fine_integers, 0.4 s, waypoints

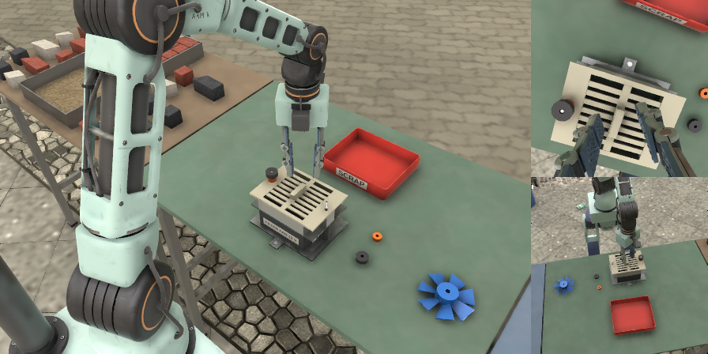R 486 55 159, 0 -1 -100, 55 -83 1, 42. Base. Camera -88 -404 812, 52 52 -68, 67 -74 -6
48629,5474,15886,30027,9026,-38,4184,0,0,0

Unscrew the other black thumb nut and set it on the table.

46380,12685,16133,31156,3915,-46,4184,-3,-4,0
